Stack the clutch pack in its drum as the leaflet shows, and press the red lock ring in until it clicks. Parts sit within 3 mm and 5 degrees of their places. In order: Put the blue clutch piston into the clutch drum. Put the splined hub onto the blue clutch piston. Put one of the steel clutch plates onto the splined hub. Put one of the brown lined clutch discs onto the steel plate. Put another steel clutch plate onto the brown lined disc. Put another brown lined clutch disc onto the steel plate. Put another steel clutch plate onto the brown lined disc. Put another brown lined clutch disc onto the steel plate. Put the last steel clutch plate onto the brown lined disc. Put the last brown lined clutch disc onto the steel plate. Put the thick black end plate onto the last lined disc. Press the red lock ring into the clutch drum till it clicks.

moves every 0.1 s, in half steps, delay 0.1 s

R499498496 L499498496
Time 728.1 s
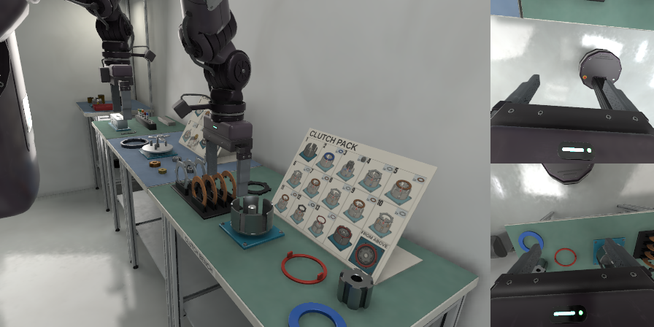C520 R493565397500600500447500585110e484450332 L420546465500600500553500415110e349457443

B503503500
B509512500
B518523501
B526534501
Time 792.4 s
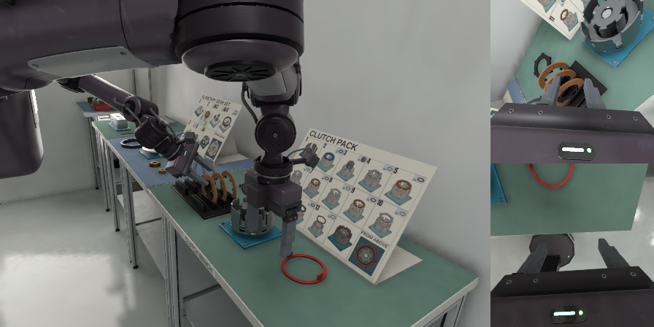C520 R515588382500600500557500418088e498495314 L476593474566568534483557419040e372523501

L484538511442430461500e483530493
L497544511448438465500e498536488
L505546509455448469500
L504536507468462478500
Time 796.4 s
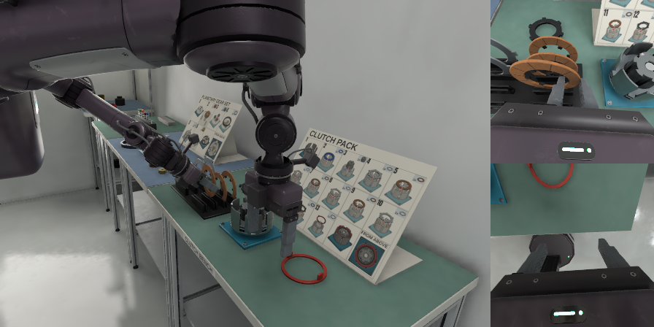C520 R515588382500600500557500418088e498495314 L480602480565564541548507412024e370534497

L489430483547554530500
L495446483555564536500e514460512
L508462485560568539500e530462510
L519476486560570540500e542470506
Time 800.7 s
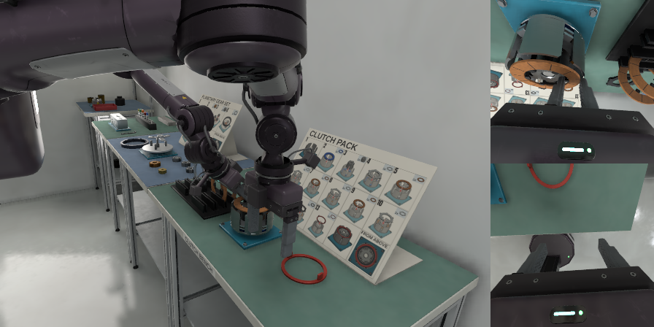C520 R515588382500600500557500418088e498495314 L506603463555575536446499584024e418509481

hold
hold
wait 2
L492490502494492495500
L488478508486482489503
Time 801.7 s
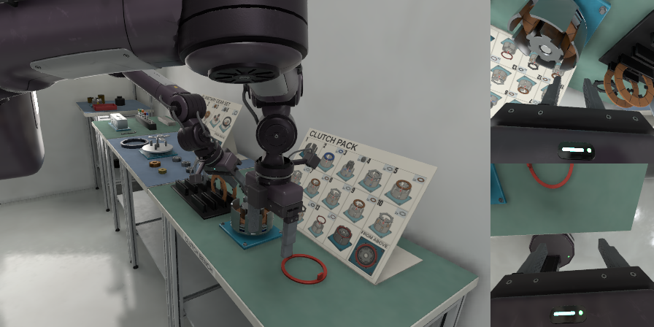C520 R515588382500600500557500418088e498495314 L500595468557575534426529561038e409509488

L434458566440430461500e390510550
L429468569440430460500e379514540
L422482575440430460500e369514531
L420492580440430460500
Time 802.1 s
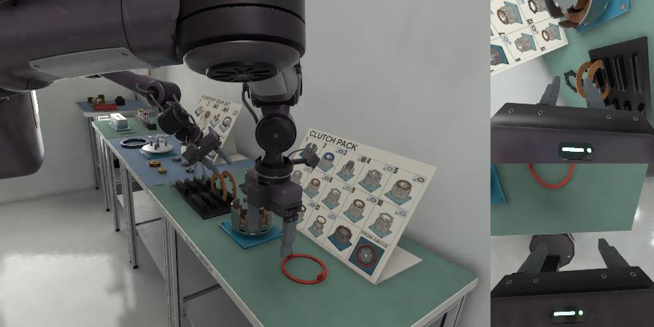C520 R515588382500600500557500418088e498495314 L486587483562572532425566495040e384512500

L423502577440430460500
L429512569440430460500
L441522560440430460500
L452532550440430461500
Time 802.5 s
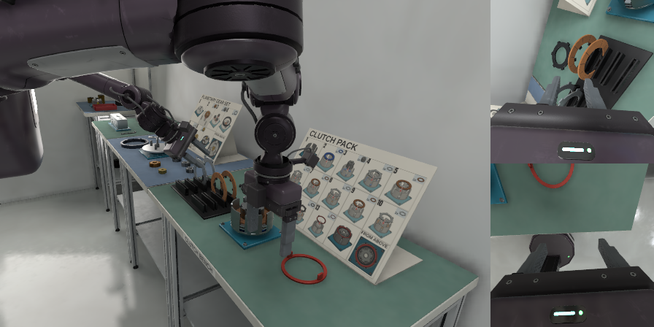C520 R514588382500600500557500418088e498495314 L469588500565568534468565431040e356515502

L465542542440430461500
L477550534440430461500e497516497
L491550526447438464500
L503546516455448468500
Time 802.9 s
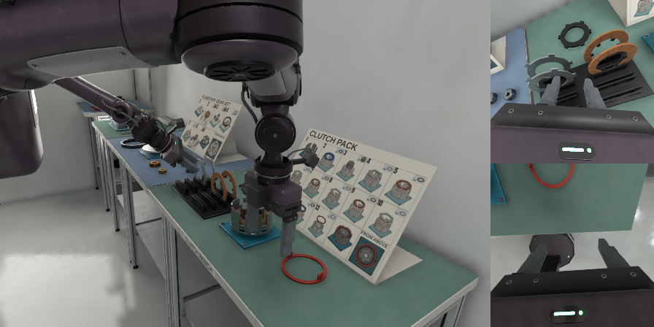C520 R515588382500600500557500418088e498495315 L463598510565565539528526408040e349517500

L502536508466462479500
L503522503481476487500
L502510499492488494500
hold
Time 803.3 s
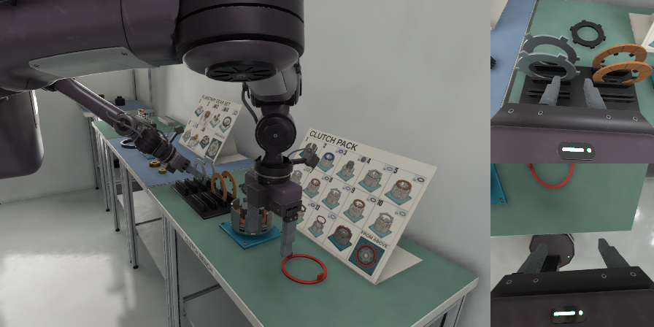C520 R515588382500600500557500418088e498495314 L464606512565564541553500416040e352522500

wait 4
L499498498
hold
hold
hold
L502500499
L507504502
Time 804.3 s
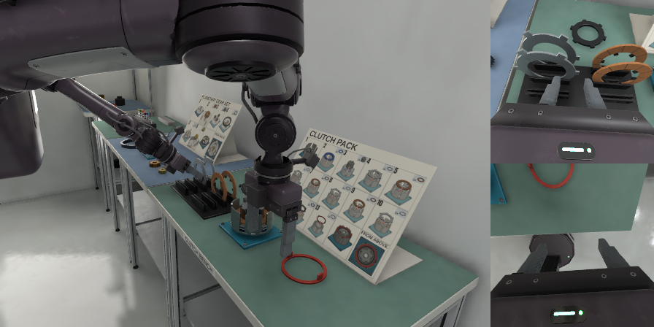C520 R515588382500600500557500418088e498495314 L464606511564564541554500416040e352523500

L511512507
L515516508
L517516509499500498500
L516514510
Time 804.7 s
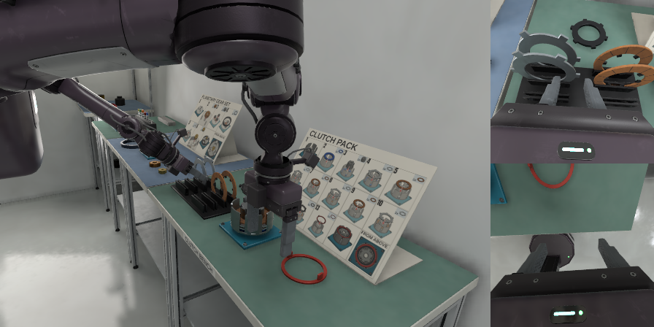C520 R515588382500600500557500418088e498495314 L467609513564564541554500416040e355525500

L510510505
L504504501
L500502500
hold
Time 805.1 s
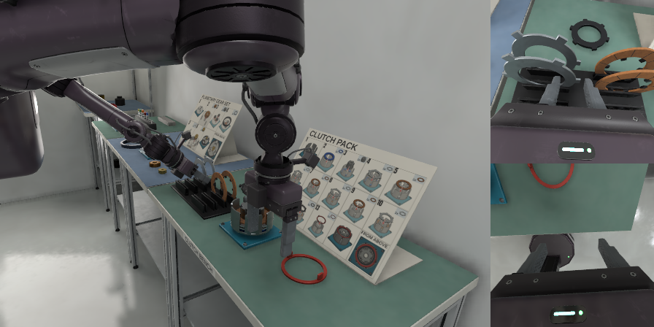C520 R515588382500600500557500418088e498495314 L470611515565564541554500416040e358526500

hold
L499498498
L499498498500500500460
hold
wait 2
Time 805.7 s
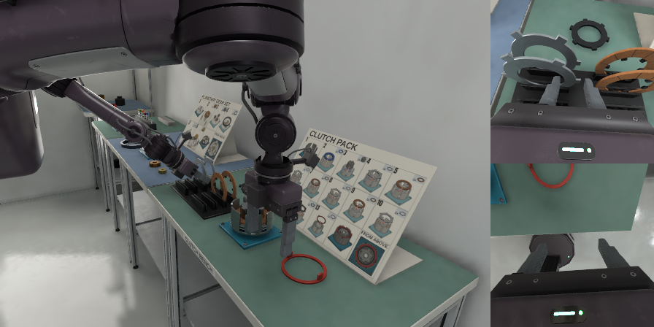C520 R515588382500600500557500418088e498495314 L470611515565564541554500416040e358527500

hold
hold
L498496499
L498490499
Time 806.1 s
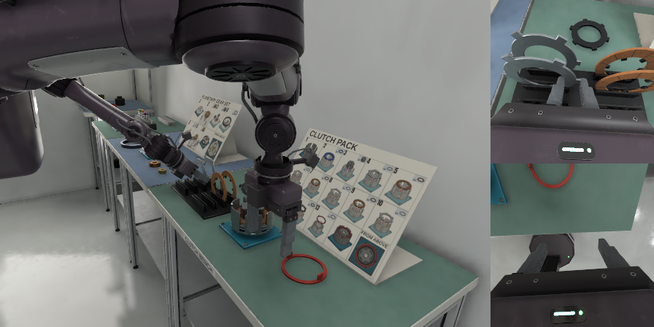C520 R515588382500600500557500418088e498495314 L470611515565564541554500416025e358527500

L498478499
L496456495505504503500
L493438492511512507500
L488424487523526514500e479458506
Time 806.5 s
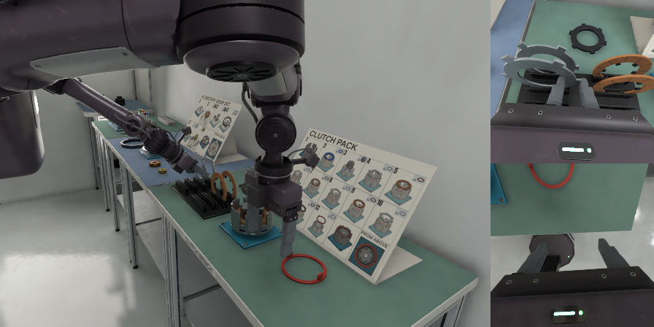C520 R515588382500600500557500418088e498495314 L470605515565564541552502415025e356525500

L486420481536542523500e476456505
L493428475547556530500
L501444468557566537500
L514462464561570538500
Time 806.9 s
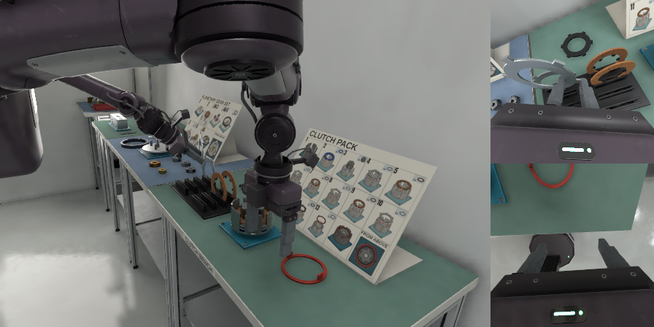C520 R514588382500600500557500418088e498495314 L467589510566565536515536408025e350516501

L528476460561570538500
L540486453562570540500
L547492442562572540500e579492508
L555496431562572540500e596486507
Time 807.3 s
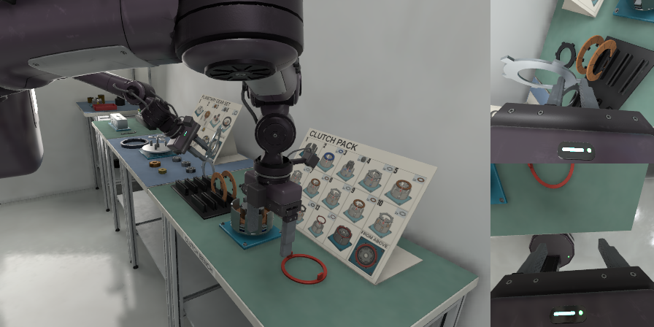C520 R515588382500600500557500418088e498495315 L475585501565569532455569443025e356514502

L559498424561570538500e610484498
L563502423561570538500
L563506423561572538500
L557514427560570539500
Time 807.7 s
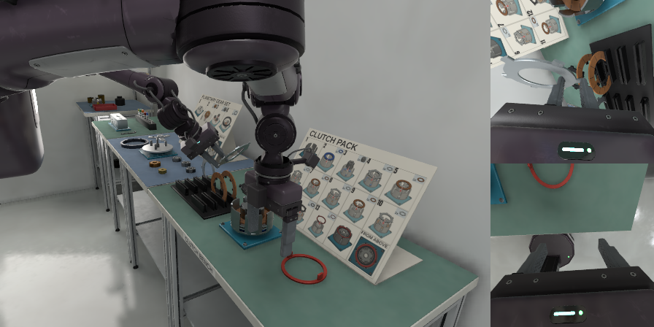C520 R515588382500600500557500418088e498495314 L488586484561573531421560513025e379510501

L555522431557568537500
L550532437554564534500e609484446
L542540446548556529500
L532538459538544522500
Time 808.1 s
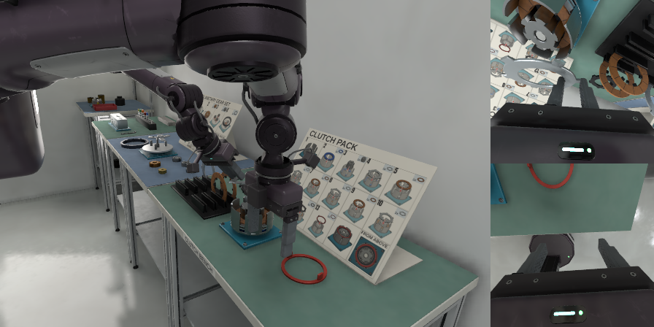C520 R515588382500600500557500418088e498495314 L501592470556576534432519571025e405507492

L519532471524530516500
L506520486511514507500
L499510496502504501500
L496504501
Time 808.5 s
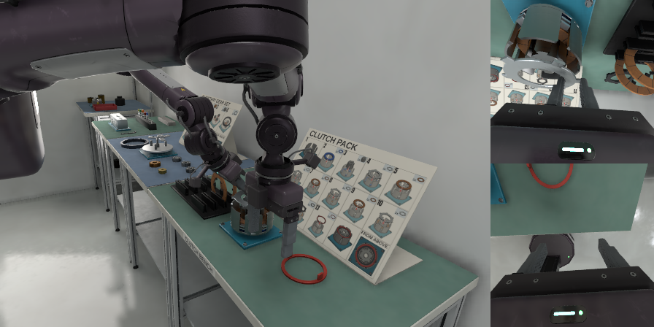C520 R515588382500600500557500418088e498495314 L505599464555576536446499584025e416507483

L496500499
L498498499499500498500
L498496499
hold
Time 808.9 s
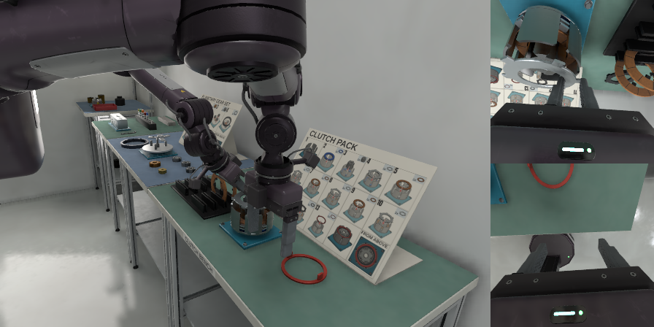C520 R515588382500600500557500418088e498495314 L505600465555576535446500584025e416508483

L496500499
L496506499500500500500
L496510501
L498512501500500500500
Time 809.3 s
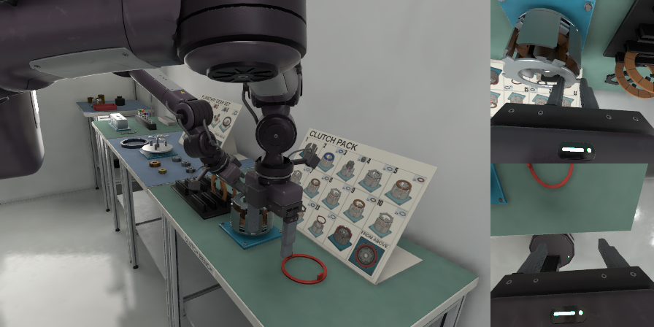C520 R515588382500600500557500418088e498495314 L505601464555576536446499584025e416508483

L498510499
L496506499
L496502501
hold
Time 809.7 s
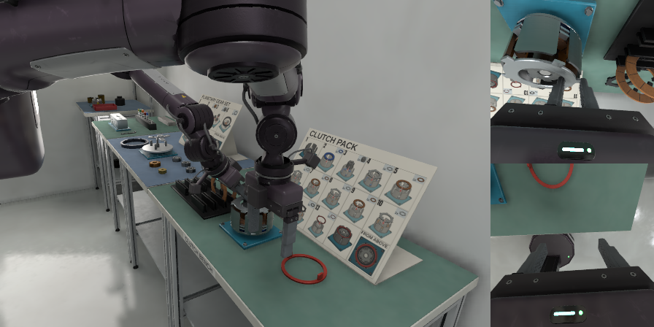C520 R515588382500600500557500418088e498495314 L505603464555576536446499584025e417510482

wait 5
L494498502
L494498502500500500500
hold
L498496499
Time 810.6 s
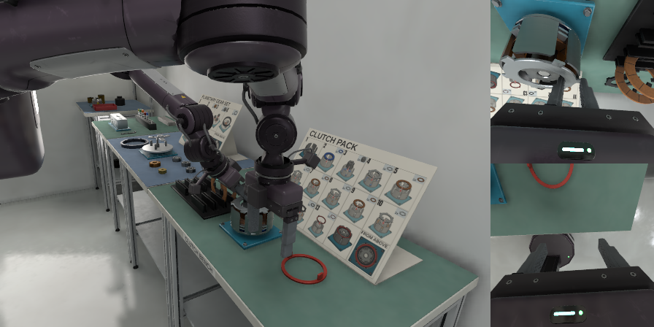C520 R515588382500600500557500418088e498495314 L505603465554576536446499584025e417510482

L498496499500500500512
hold
L498498501
hold
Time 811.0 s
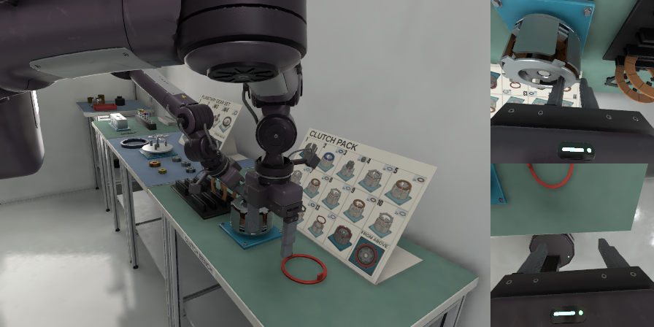C520 R515588382500600500557500418088e498495314 L505603464554576536446498584025e417510482

hold
hold
hold
hold
L494490502493492496500
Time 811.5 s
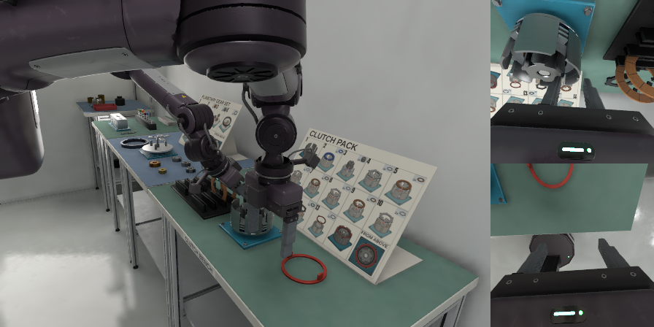C520 R515588382500600500557500418088e498495314 L505603464554576536446499584037e417510482

L490480503484482490503
L485470506473466481500
L480462510460452472500
L473462514449440467500e447516539
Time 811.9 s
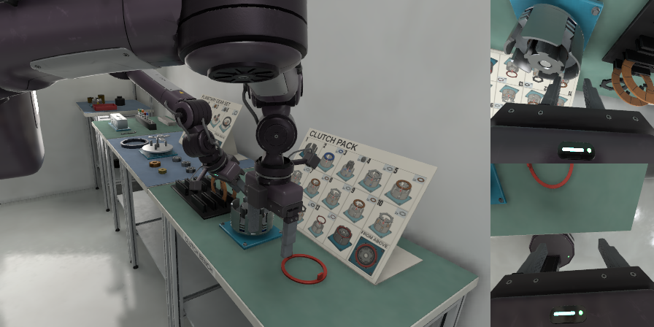C520 R515588382500600500557500418088e498495314 L504599465555576535435513575037e413511486

L466468519443432463500e440522537
L462476520442430461500
L459484523440428460500
L456490526440428460500
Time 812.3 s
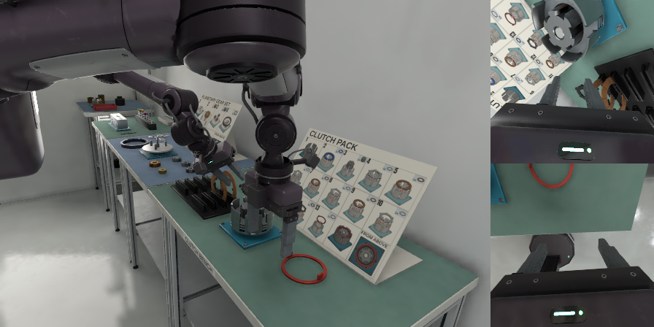C520 R515588382500600500557500418088e498495314 L497592469559574531419555521040e399516494

L454494526440428460500
L456500526440430460500e427526514
L459504525440430460500e435522507
L466510520440428460500
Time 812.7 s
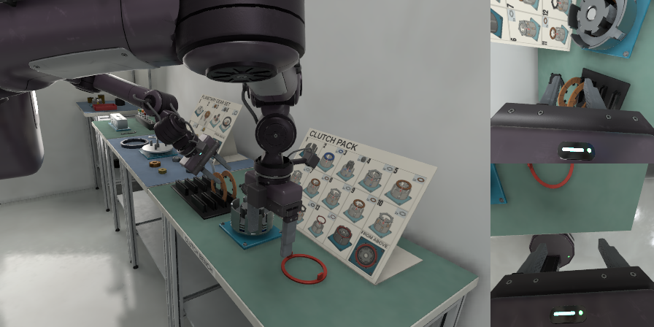C520 R515588382500600500557500418088e498495314 L487591475564570532448570451040e381523499

L472518517440428460500
L481528514440430461500
L490536516442432461500
L498544515450438465500e496536487
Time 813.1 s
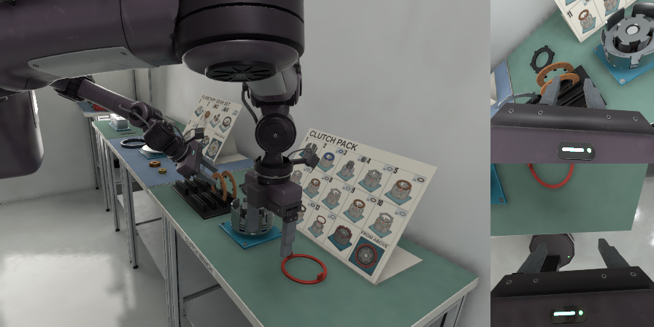C520 R515588382500600500557500418088e498495314 L481595479566566536507542410040e370531498

L503546511455448469500
L506536507468464478500
L503524503481478487500
L502510499492490494500
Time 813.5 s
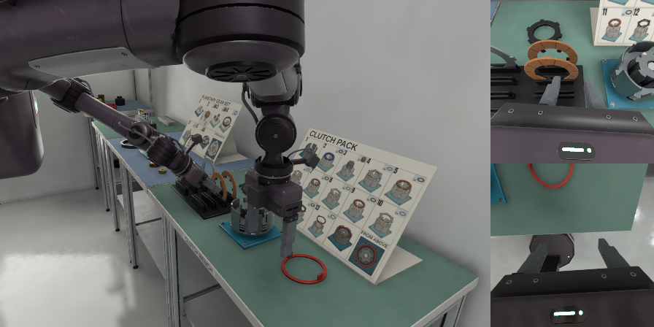C520 R515588382500600500557500418088e498495314 L482605482565565540549505413040e369538495

hold
L498498499500500500500
hold
hold
L501502502
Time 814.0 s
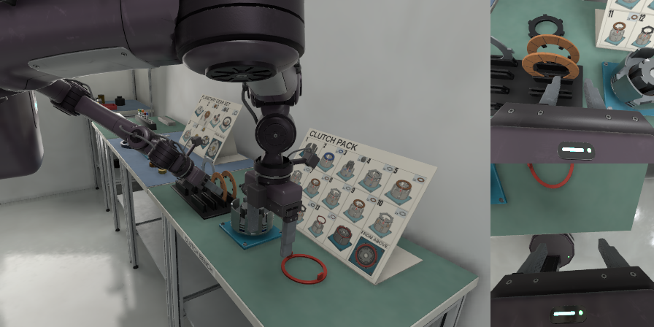C520 R515588382500600500557500418088e498495314 L483607482565564541554500416040e369540495

L506506505
L511512507
L516516510
L517516509
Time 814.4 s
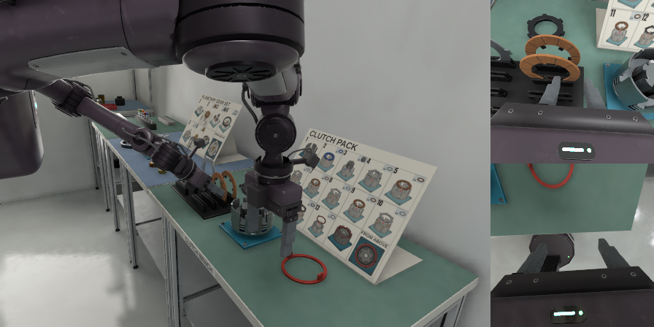C520 R515588382500600500557500418088e498495314 L485609484565564541554500416040e371540494

L513514509
L508510506
L506506505
hold
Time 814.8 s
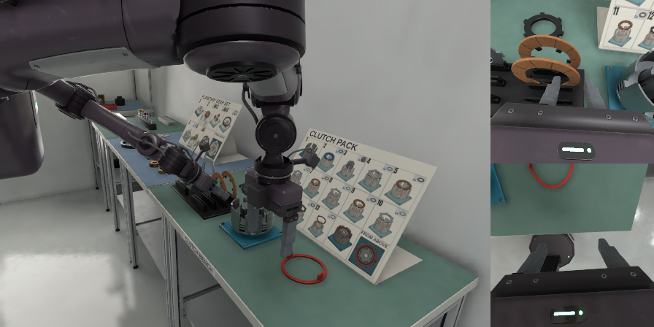C520 R515588382500600500557500418088e498495314 L488612486565564541554500416040e373542493

hold
hold
L498500499500500500460
hold
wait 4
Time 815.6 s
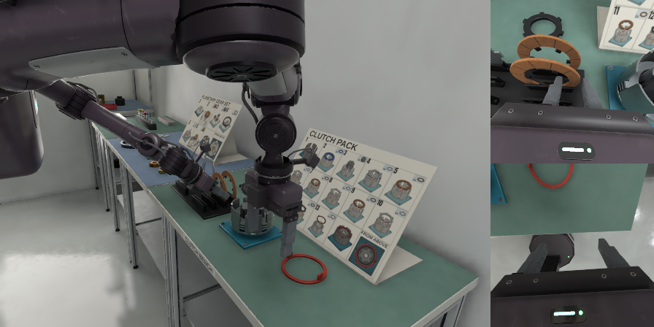C520 R515588382500600500557500418088e498495314 L488612486565565541554500416026e374542493

hold
hold
L498492501
L498484501
L496468499502502501500e500488506
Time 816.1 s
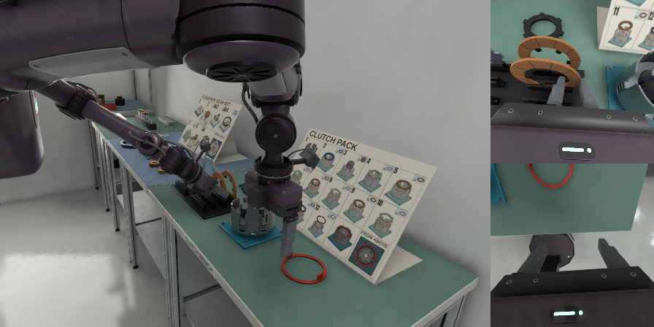C520 R515588382500600500557500418088e498495314 L488611486565565541553500416024e374542493

L494450495507506502500e497480511
L489434493515516508500e492474515
L486422488526532517500e491466517
L485424484540548528500
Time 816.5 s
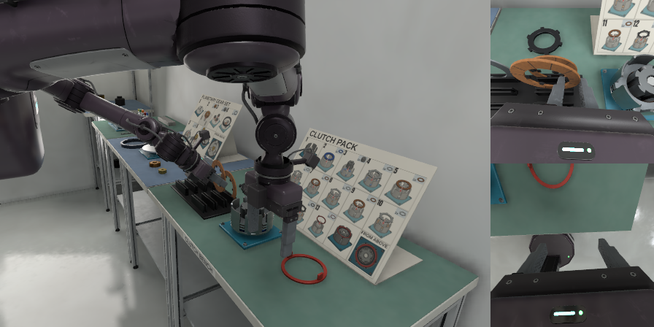C520 R515588382500600500557500418088e498495314 L487600485565564540545510411024e372538495

L489436483552560535500
L499454482559568537500
L507470481560570539500
L515482479560570540500e545464505
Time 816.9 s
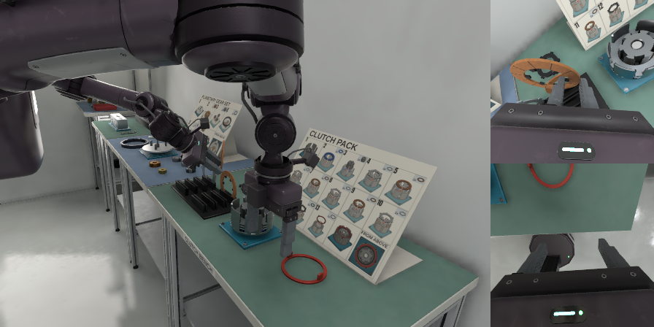C520 R515588382500600500557500418088e498495314 L486587481567566535493552415024e372529499

L522490477560570539500e554464500
L527494473561570538500e561472494
L529498471561570538500e566472491
L530500468560570539500e573468485
